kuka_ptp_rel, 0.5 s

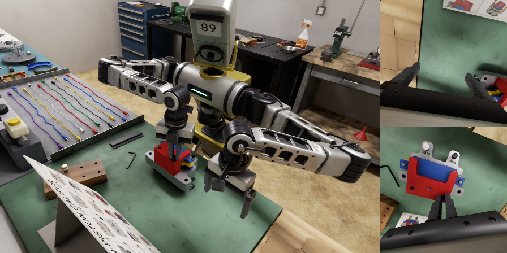R joints 104 0 -88 98 -76 90 -112, 316 84 144, 0 0 -100, -50 87 0, 10. L joints 93 74 -77 121 99 -104 -132, 350 310 148, 0 0 -100, -1 -100 0, 110. Torso joints 361. Base. Camera 747 505 664, -63 -54 -56, -67 74 6

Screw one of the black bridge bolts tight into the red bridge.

R: PTP_REL {A1 2.11, A2 0.14, A3 -1.95, A4 0.08, A5 1.83, A6 -2.25, A7 26.72}
R: GRIP(0.0)
L: PTP_REL {A1 0.04, A2 0.00, A3 0.03, A4 -0.03, A5 0.05, A6 -0.05, A7 -0.01}
